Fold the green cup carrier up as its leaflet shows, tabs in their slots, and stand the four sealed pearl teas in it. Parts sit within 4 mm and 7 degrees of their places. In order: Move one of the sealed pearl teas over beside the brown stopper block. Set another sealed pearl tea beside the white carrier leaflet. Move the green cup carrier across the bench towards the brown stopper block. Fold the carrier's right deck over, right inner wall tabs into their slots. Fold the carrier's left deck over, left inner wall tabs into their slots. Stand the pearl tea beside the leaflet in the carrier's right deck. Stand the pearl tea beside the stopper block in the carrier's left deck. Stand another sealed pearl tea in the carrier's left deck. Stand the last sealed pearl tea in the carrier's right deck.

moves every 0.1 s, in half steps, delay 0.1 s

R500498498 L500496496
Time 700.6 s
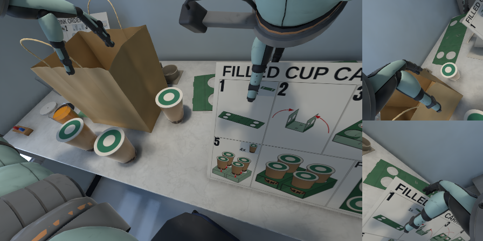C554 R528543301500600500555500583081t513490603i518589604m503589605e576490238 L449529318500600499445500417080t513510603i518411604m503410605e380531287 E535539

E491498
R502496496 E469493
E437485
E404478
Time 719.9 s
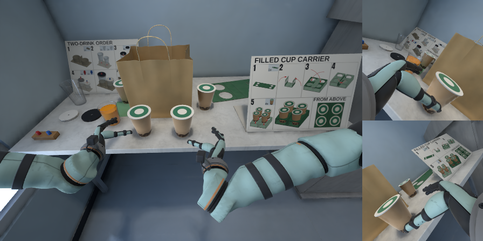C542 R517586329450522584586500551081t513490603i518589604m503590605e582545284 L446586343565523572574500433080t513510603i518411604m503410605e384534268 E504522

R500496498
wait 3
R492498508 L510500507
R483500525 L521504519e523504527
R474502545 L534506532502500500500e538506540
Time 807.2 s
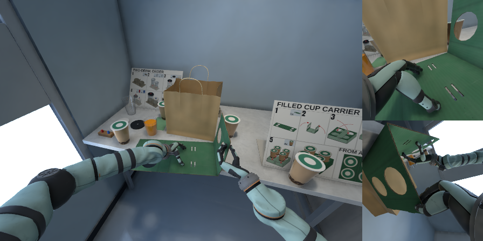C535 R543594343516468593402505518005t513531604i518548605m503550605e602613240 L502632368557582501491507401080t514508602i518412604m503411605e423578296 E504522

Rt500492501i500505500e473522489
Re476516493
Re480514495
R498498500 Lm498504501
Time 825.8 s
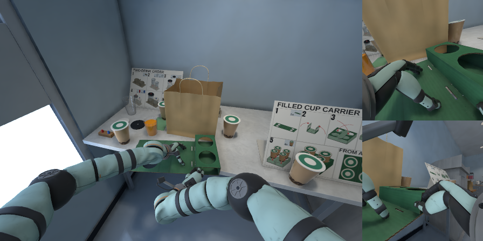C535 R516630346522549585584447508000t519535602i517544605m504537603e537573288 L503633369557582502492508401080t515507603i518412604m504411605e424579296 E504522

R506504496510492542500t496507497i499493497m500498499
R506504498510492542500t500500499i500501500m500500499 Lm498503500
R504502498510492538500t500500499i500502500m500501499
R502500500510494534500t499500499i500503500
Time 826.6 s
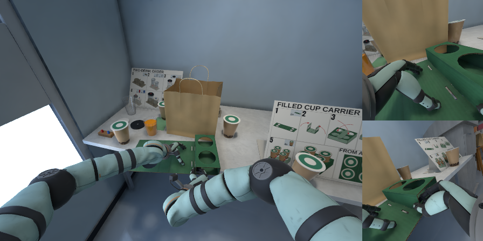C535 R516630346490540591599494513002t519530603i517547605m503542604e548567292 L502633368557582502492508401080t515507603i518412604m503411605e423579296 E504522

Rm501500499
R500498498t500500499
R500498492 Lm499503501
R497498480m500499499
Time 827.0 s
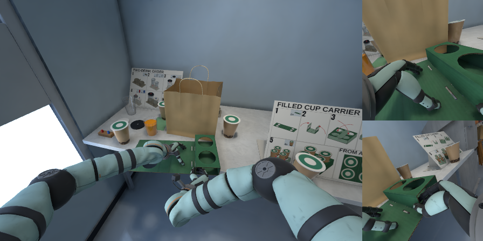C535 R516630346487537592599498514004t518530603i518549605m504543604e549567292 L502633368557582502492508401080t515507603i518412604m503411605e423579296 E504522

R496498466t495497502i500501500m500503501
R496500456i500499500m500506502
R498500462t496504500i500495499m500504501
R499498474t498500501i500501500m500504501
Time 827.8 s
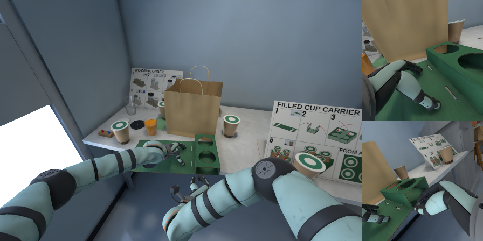C535 R516630336487537592599498514009t513528605i518550605m504550605e549567292 L502633369557582502492508401080t515507603i518412604m503411605e423579296 E504522

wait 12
Lm499502500
hold
hold
hold
hold
hold
Lm499503501
hold
hold
hold
hold
hold
hold
hold
hold
hold
Lm499503501
hold
hold
hold
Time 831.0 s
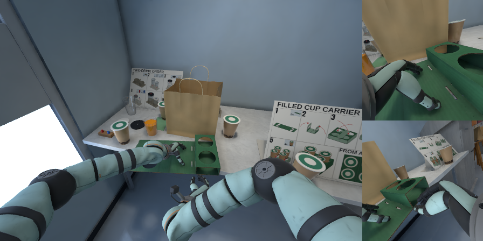C535 R516630336487537592599498514009t513528605i518550605m504550605e549567292 L502633369557582502492508401080t515507603i518412604m503411605e423579296 E504522

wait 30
Lm499502500
hold
hold
hold
hold
Lm499503501
hold
hold
hold
hold
hold
Lt490497500
hold
hold
hold
hold
hold
hold
hold
hold
hold
hold
hold
hold
hold
hold
hold
hold
hold
hold
hold
hold
Lm498502500
hold
hold
hold
Lm499502501
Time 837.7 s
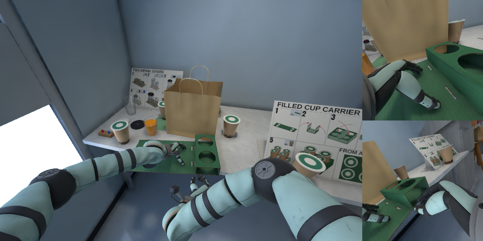C535 R516630336487537592599498514009t513528605i518550605m504550605e549567292 L502633368557582502492508401080t515507603i518412604m503411605e423579296 E504522

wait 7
Lt491497499
hold
hold
R502492498498498498500t500499500i500501500m500502500 L500508498
R504484498496496496500t500494500i500507500m500507500 L500502498t491497500
R508474496496494494500t500488500i500512500m500512500 L500492498m499503501
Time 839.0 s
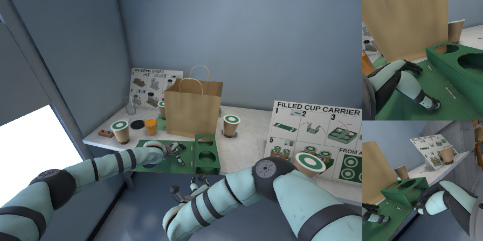C535 R516629336487539591599497515010t513528605i518550605m504551605e550566292 L503632368557582502492508401080t514507603i518412604m503411605e423579296 E504522

R512464493493492490500t500484500i500516500m500516500 L498482498
R512458493493490488500t500482500i500518500m500518500 L492472494504504502500m500501500
R510456491493488488500t500482500i500518500m500518500 L481468489506506506500t502493503i500506501m501501499
R512458491493488488500t500481500i500518500m500518500 L457470480511512513500t505492502i500509501m501506499
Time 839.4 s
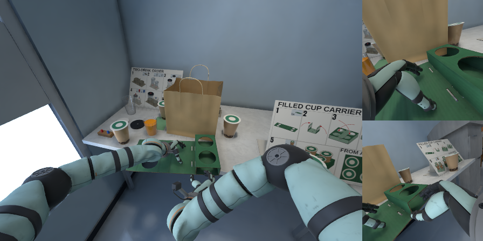C535 R518622334484544588597491522048t513510605i518570605m504570605e553558293 L501629367555583502490509401078t506504603i518412604m502414606e421577295 E504522

R514460495493488490500t500484499i500513500m500515500 L432472474517520519500t506494502m501511500
R516470505494482492500 L412476469521526525500t504498500i500506500m500505500
R519480513494476494500i500504500 L400478463524530529500t502499499i500504500m500505500e419444476
R523488521496470496500 L398480460526532531500t501494500i500506501m500502500e420438470
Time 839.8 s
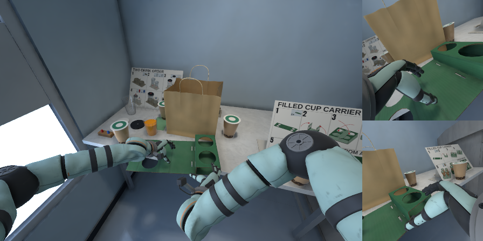C535 R521615335476550583593486535081t513492604i518586605m504587605e560550294 L485623361542591507473519406063t512497605i518422605m503422605e407570292 E504522

R525492525496466498500 L398480459526532531500t500501500i500502500
R525494527496464500500 L402484461526532531500t500501500m500501500
R528496529496464502500 L408490463530530530500
R528498531496464502500e549472483 L426506466538528528500i500499500
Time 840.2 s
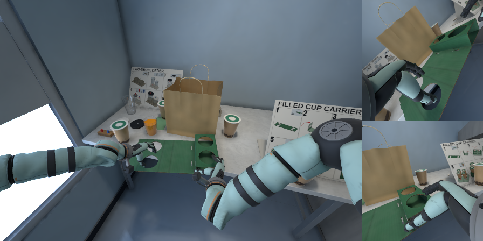C535 R525613341457552573580486558081t513491604i518586605m504588605e571542292 L463620353522596518447528420059t513497605i518425605m503424605e390558282 E504522

R526496531496464500500e557482479 L446522469546528528500
R528496531494464500500e557488477 L465536474553528525500
R528496531494464500500e553492477 L475544477557526523500
R528498531496464500500 L479548479557524521500
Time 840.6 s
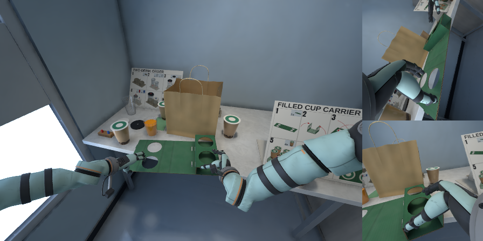C535 R529614348439555557562488578081t513491604i518586605m504588605e583538289 L452625348509587548425538445060t513497605i518424605m503424605e381565270 E504522

R528496531496464502500 L479542483555522519500
R526496531496464502500 L483532487543516516500
R524498531496464500500e535520484 L487522489527508511500
R521506527496470500500e537536484 L494512494514504505500
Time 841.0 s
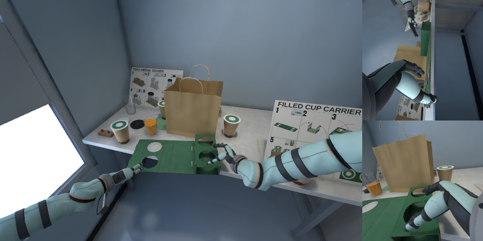C535 R533613354426556537538491592081t513491604i518586605m504588605e591537285 L448633345507567574413540471060t513497605i518424605m503424605e379586255 E504522

R521514519496478500500e529544488
R515522511498488500500e516544495
R506526504498496500500
R502524500
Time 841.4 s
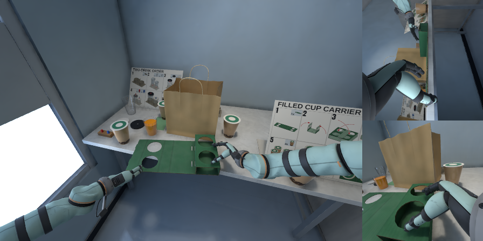C535 R536618358422557524525493597081t513491604i518586605m504588605e597544283 L447634345506565576412540473060t513497605i518424605m503424605e380591252 E504522

R500520498500500502500
R500516498
R498516498
R498514500498500500500t495500500
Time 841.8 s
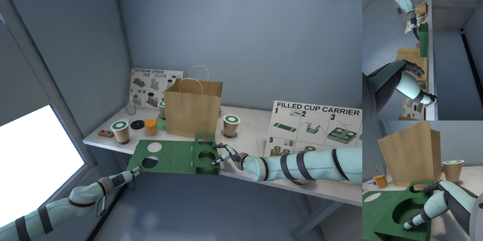C535 R536620359421557524524492597081t516491604i518586605m507588605e598549284 L447634345506564576412540473060t513497605i518424605m503424605e380591253 E504522

hold
Rt492501500m495500501
Rt491501500m494500501
Rt490501499
Rt489501499m493500501
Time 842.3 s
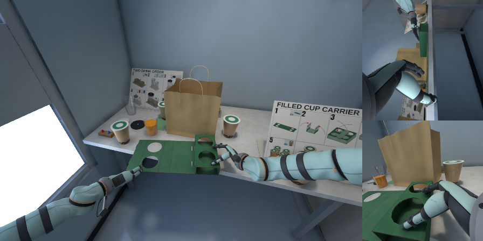C535 R537621359421556525524492597081t518491604i518586605m508588605e598549284 L447634346506564576412540473060t513497605i518424605m503424605e380591253 E504522

Rt488502499m492499501 L502498502
Rt488502500
Rt487503500m492499501 L502500502
Rm492499501
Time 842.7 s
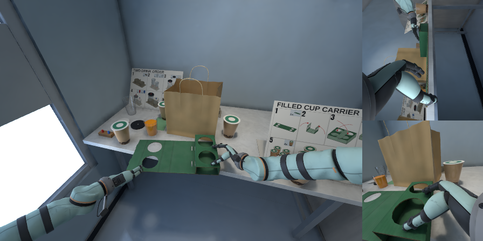C535 R536620359421556525524492597081t516490604i518586605m506588605e598549284 L447634346506564576412540473060t513497605i518424605m503424605e381591254 E504522

Rt487503499m491499501 L502498502
R498516498t486503499m491499501
Rm490499501 L502498506
Rt486503499 L507498514
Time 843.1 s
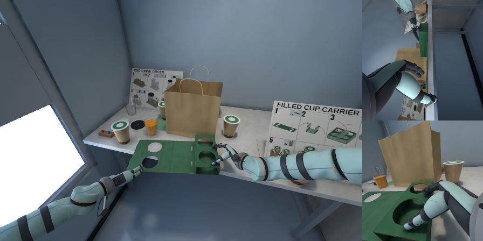C535 R536620359421556525524491597081t515491604i518586605m505588605e598549285 L448634346506564576412540473060t513497605i518424605m503424605e381592254 E504522

Rt486503499m490498501 L511496523
Rt485503499 L516492533498500502500
L518484535498500506500t500496500i500505500m500505500
Rt485504498 L515470525501500510500
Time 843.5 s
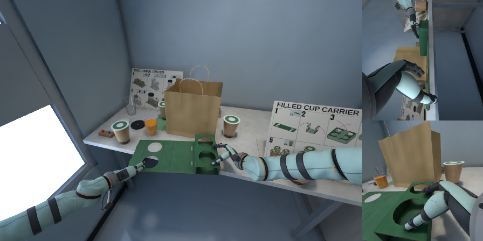C535 R536620360421556525524491597081t514491604i518586605m504588605e598549285 L450634352506565576412539473060t513497605i518424605m503424605e383590259 E504522

Rm490498500 L513458513505500514500t500501500i500505500m500505500
Rt485504498 L514448501507502518500t500497500i500501500m500501500
Rt483504498 L518440495515502521500t500487499i500507499m500503499
Rt486504499 L524434491529502522500t501472496i500515498m500507498
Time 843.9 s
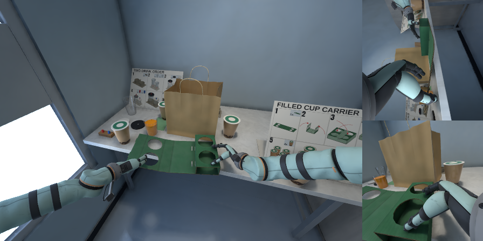C535 R536620359421556525524491597081t514491603i518586605m504588605e598549285 L452624354499562579408530475052t514494605i518430605m503429605e382580266 E504522

L533430488543504522500t501474496i500515499
L541430488551506521500t502473492i499516497m500508498
Rt487504499m491497501 L551436487555506521500t500489497i500505499m500503500e514532503
Rt488504499 L559444489557506521500t501486495i500512497m500513499e525538509
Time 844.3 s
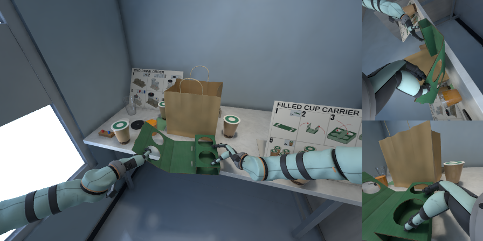C535 R536620359421556525524491597081t514491604i518586605m503588605e598549285 L459608352493532594403519486010t515466600i517448603m503438603e382579267 E504522

L567450488557506523500t500490496i500511497m500512499e535546512
Rt490504499 L571458488555506523500t500488495i500512496m500511498e543548516
Rt491504499 L576468490555506521500t500486493i499512495m500506499e549548519
Rt490504499 L580478490557506521500t500485493i499513495m500506499e557546521
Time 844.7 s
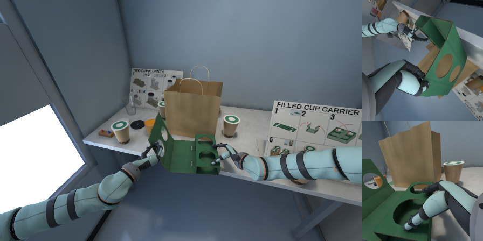C535 R536620359421556525524491597081t515491603i518586605m504588605e598549284 L474597351495490599400504496000t516463600i518451603m503450602e389588270 E504522

Rt495504500 L574488492551506521500t501481490i499517493m500507499
Rt496505500 L562494495541506518500t502480488i500517492m501506498
Rt497505500 L544496496529504510500t503477486i500519491m501509497
Rt495506500m490497501 L520498499514502505500t503476485
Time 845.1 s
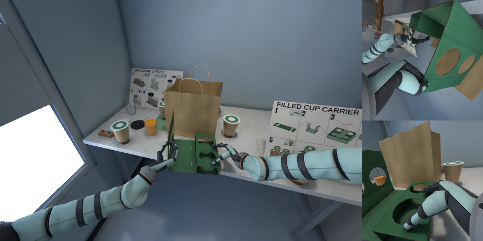C535 R537620359421556525524490597081t516490602i518586605m504588605e598549284 L488593349503456590401489498000t514463600i514453603m504453603e399596274 E504522

Rt494506501 Lm500509496
Rm490496501 L498500502502500500500t503474485i500519492m500509496
L498500502
L496498502
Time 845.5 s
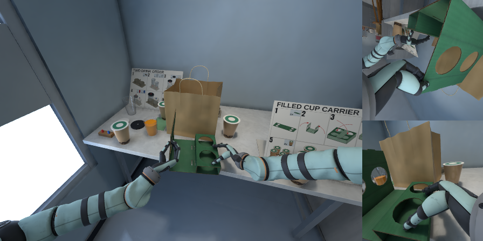C535 R537620359421556525524490597081t516491602i518586605m504589605e598549284 L490593349504452588401488498000t515463601i517453604m504454604e401597275 E504522

hold
L496498504
Rm490495501 L498500504500500502500
L502500502500500506500
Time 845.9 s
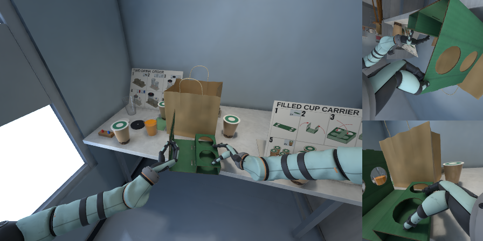C535 R537620359421556525524490597081t516491603i518586605m504589605e598549284 L489593349505452588401488498000t516463602i518453604m504454604e401597275 E504522

Rt496501502i500501500m497498501 L512500501501502518500
Rt496505503i500497501m499497501 L522502501502506534500t502474483i499520489m500509495
Rt496512504i500494502m499495501 L534504498503508552500e495428546
Rt495510502i500495501 L544504496502510566500e506388568
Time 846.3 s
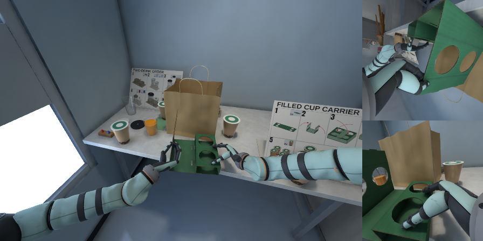C535 R537620359421556525524491597081t519491604i518585606m507588605e598549284 L492594348516454587405469501000t516463601i517453604m504454604e399592277 E504522

Rm496496501 L548506495500512574500e526360575
Rt493504501i500502500m496497501 L546510495500510576500e552344573
Rt492501500i500503499 L544514496498508578500t501476485
Rt492499500i500504500m495498501 L544518496496508578500
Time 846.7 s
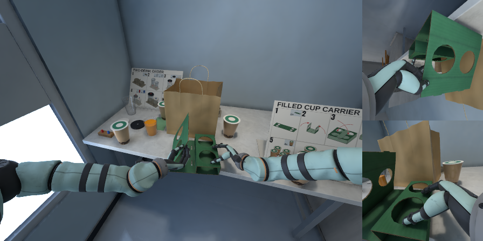C535 R537620359421556525524491597076t521496605i518582606m508588605e598549284 L503597347544472585436424508000t517461601i517452605m504455603e404565292 E504522

Rt492498499 L540516494494506578500
Ri500503499 L532514496496502580500t499477486i500522488
Rt493497499m495499500 L520510497498500580500
L504504500502498580500
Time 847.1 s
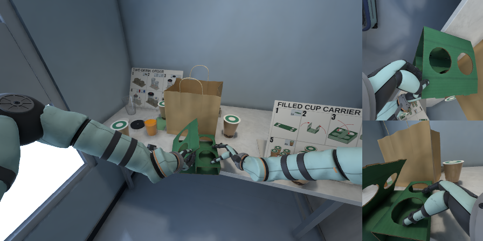C535 R536620359421556525525491597078t520495605i518583606m508588605e598549284 L511602346555505583489402514000t518461600i516451605m504456603e429531300 E504522

L492500502504496580500e657410439
Ri500504499m495499501 L486500505504496580500e622462451
L486508501504498580500e585504475
L486514499504498580500t495478486m500505497e558542501
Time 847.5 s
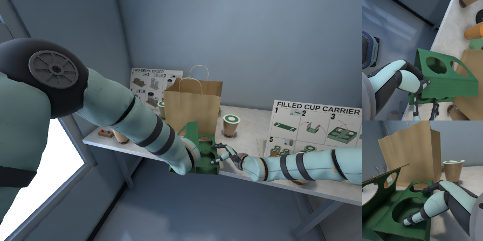C535 R536621359421556525524491597079t520495605i518584606m509589604e597549284 L508603347542532585545411511000t521461601i516452604m504457602e460512291 E504522

R498510500t493497499 L488522499504498580500e545564514
L492526498506498580500e547584515
L494526498508500580500t492477485e551596511
L494528498508502578500e546604507
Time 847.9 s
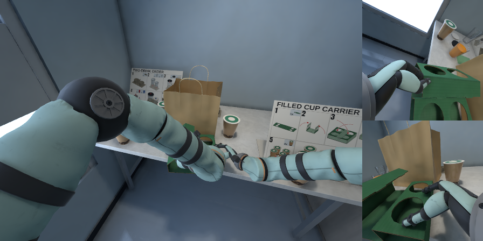C535 R536621359421556525524491597081t520494605i518586605m509588604e597549284 L505607347517548586587451510000t522461600i516454604m505458602e471523293 E504522

L494526498510502578500e538610502
L492528498510502578500t490478486e532620498
L494528498508506572500e524612493
L500530498505512564500t488480487i500521488e513598489
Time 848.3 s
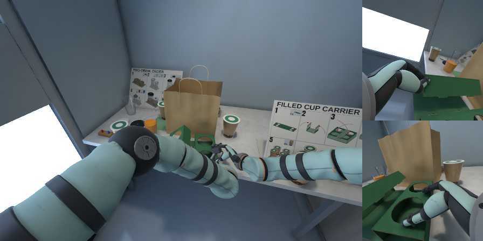C535 R536621359421556525524491597081t520494605i518586605m509588604e597549284 L503612347491547588600506507000t523459599i516454604m505458602e479545294 E504522

L508534498501522550500t495480488i501520489e498584496
L518540495496530534500e480570503
L522542497491534525500
L520542497489534523500t493483489i500521489m500503499
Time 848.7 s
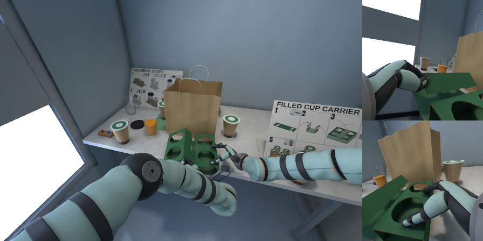C535 R536621359421556525524491597081t520494605i518586605m509589604e597549284 L506620347491545589592539490000t527452596i516457603m504461600e479562293 E504522

L518538497489528519500t491490494i500514493
L512530497491520515500t492498500i500507497
L508520500495512510500
Lt492498500i500509495m500501500
